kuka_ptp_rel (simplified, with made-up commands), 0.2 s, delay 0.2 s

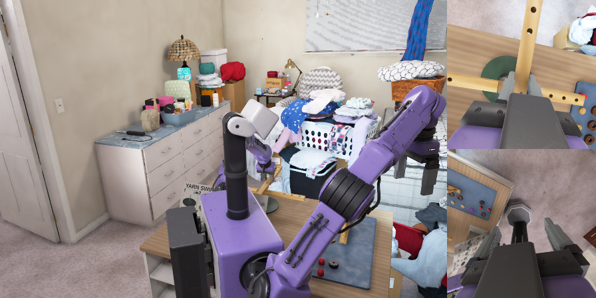R joints 153 9 44 54 27 -139 83, 497 -131 1339, 0 0 -100, 0 -100 0, 94. L joints 152 51 -40 71 -8 -35 12, 401 786 949, 26 34 -90, 80 -60 1, 29. Torso joints 752. Base. Camera -139 -860 1770, 17 92 -34, 98 -20 -6

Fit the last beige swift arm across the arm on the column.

R: PTP_REL {A1 0.07, A2 -0.16, A3 0.02, A4 -0.03, A5 0.12, A6 -0.04, A7 0.14}
L: PTP_REL {A1 -0.04, A2 0.26, A3 0.08, A4 -0.27, A5 0.01, A6 -0.13, A7 -0.10}
L: GRIP(15.6)
